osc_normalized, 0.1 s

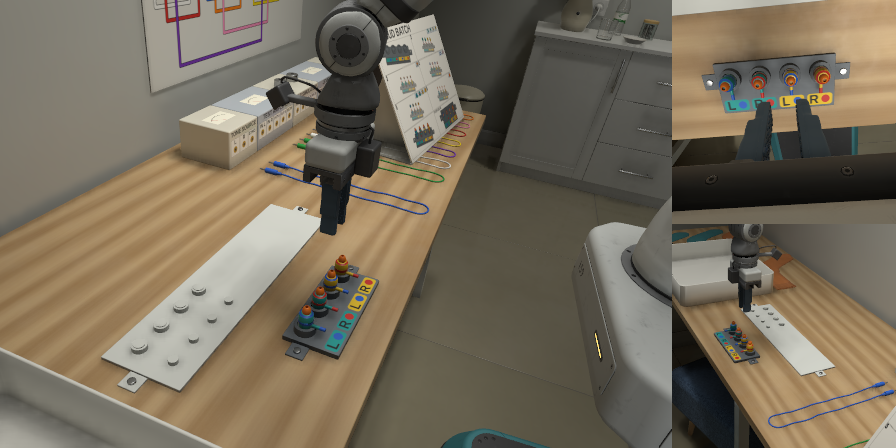R 506 67 136, 0 0 -100, -8 -100 0, 20. Base. Camera 375 597 464, 20 -83 -52, -95 -29 10

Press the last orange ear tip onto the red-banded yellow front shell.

[0.003, 0.020, 0.017, 0.000, 0.000, 0.000, 0.63, 0.000, 0.000, 0.000]
